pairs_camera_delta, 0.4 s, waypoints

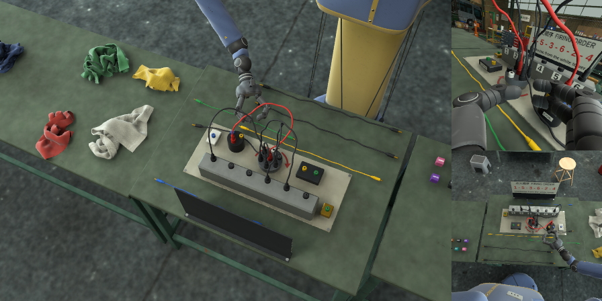R 123 -127 1925, 18 95 -26, -97 14 -18, 18, tips 0 -21 159, 15 19 160, -15 19 160. Base. Camera 2623, -9 -47 -88

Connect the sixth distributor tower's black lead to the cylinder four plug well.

position x=-90 y=-58 z=+40 rotation rx=+14.5 ry=-21.8 rz=+2.7 grip=+1 thumb thumb_x=+0 thumb_y=+0 thumb_z=+0 index index_x=+0 index_y=+0 index_z=+0 middle middle_x=+0 middle_y=+0 middle_z=+0 | base forward=+0 left=+0 turn_left=+0.0
